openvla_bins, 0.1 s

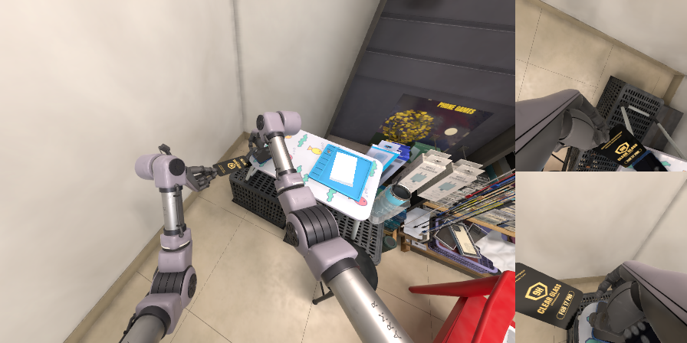R -13 -86 723, -24 69 68, -42 -71 57, 12, tips 15 27 125, 22 66 125, 5 43 74, -11 40 66, -27 37 59. L -170 -1 662, 79 -24 57, 30 -65 -69, 0, tips 15 -43 124, 21 -53 126, 5 -52 125, -12 -43 56, -28 -40 51. Base. Head -3 53. Camera 1149, 0 -60 -80

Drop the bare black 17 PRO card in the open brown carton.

128 125 123 128 128 128 34 128 128 128 128 128 128 128 128 128 128 128 128 128 128 128 127 127 125 128 128 128 0 128 128 128 128 128 128 128 128 128 128 128 128 128 128 128 128 128 128 128 128
